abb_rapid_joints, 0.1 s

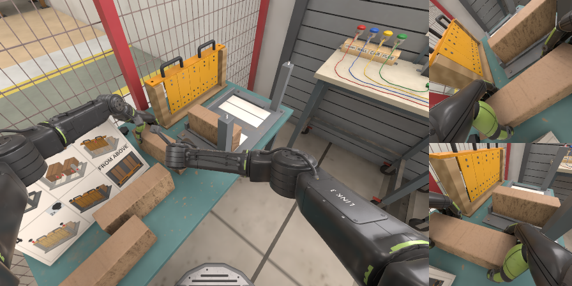R joints 61 -5 -92 67 21 -70 134, 541 150 88, 20 49 -85, 82 -56 -13, 72, tips 15 3 125, 21 89 126, 4 90 125, -13 90 122, -28 90 109. L joints 71 35 -86 51 93 -46 -25, 633 276 95, -9 9 -99, -82 56 13, 68, tips 15 -3 124, 21 -85 126, 4 -86 125, -13 -84 122, -28 -90 109. Torso joints 457. Base. Head 0 50. Camera 102 2 681, 64 0 -77, 0 -100 0
T_ROB_R: MoveAbsJ [60.9,-5.2,-92.1,67.1,21.3,-69.7,133.8], vmax, fine, tool0;
T_ROB_R: g_MoveTo 71.6;
T_ROB_R: Set_thumb [14.8,2.7,124.6];
T_ROB_R: Set_index [20.9,88.6,125.8];
T_ROB_R: Set_middle [4.1,90.0,125.5];
T_ROB_R: Set_ring [-12.7,90.4,122.0];
T_ROB_R: Set_little [-27.9,90.3,108.9];
T_ROB_L: MoveAbsJ [70.6,35.3,-86.1,50.9,93.0,-46.1,-24.6], vmax, fine, tool0;
T_ROB_L: g_MoveTo 67.7;
T_ROB_L: Set_thumb [14.7,-2.9,124.2];
T_ROB_L: Set_index [20.6,-84.9,125.6];
T_ROB_L: Set_middle [4.2,-86.3,125.4];
T_ROB_L: Set_ring [-12.8,-83.9,121.9];
T_ROB_L: Set_little [-27.8,-89.9,108.9];
Set_torso [456.9];
Set_base [0.0,0.0,0.0];
Set_head [0.0,49.9];

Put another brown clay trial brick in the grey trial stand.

T_ROB_R: g_MoveTo 38.9;
T_ROB_R: Set_thumb [16.8,32.7,121.6];
T_ROB_R: Set_index [20.9,75.5,124.8];
T_ROB_R: Set_middle [4.1,82.0,124.5];
T_ROB_R: Set_ring [-12.7,87.4,122.0];
T_ROB_R: Set_little [-27.9,89.4,108.9];
T_ROB_L: MoveAbsJ [70.6,35.3,-86.1,50.7,93.1,-46.2,-24.8], vmax, fine, tool0;
T_ROB_L: g_MoveTo 48.3;
T_ROB_L: Set_thumb [16.7,-33.9,121.2];
T_ROB_L: Set_index [20.5,-71.9,124.6];
T_ROB_L: Set_middle [4.3,-78.3,124.4];
T_ROB_L: Set_ring [-12.8,-80.9,120.9];
T_ROB_L: Set_little [-27.8,-87.9,109.9];
